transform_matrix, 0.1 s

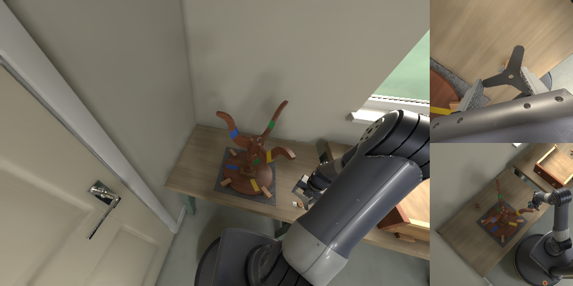R 406 -173 77, 0 0 -100, -50 -87 0, 72. Base. Camera 17 173 786, 65 18 -74, 26 -97 0
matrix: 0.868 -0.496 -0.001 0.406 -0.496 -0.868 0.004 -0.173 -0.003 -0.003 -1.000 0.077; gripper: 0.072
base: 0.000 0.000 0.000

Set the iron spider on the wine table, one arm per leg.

matrix: 0.893 -0.450 -0.024 0.430 -0.450 -0.893 0.016 -0.155 -0.028 -0.004 -1.000 0.119; gripper: 0.063
